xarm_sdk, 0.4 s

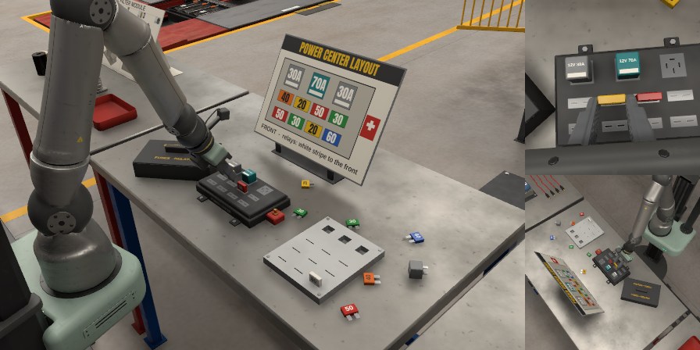R 463 -46 76, 49 -11 -87, -22 -98 0, 28. Base. Camera -341 -796 767, 66 52 -54, 59 -80 -5
arm.set_servo_cartesian([462.6, -46.2, 76.1, 179.8, -30.0, -12.6])
arm.set_gripper_position(216)
base.move(0.0, 0.0, 0.0)

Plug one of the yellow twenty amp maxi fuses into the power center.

arm.set_servo_cartesian([462.6, -46.2, 73.1, 179.8, -30.1, -12.6])
arm.set_gripper_position(8)
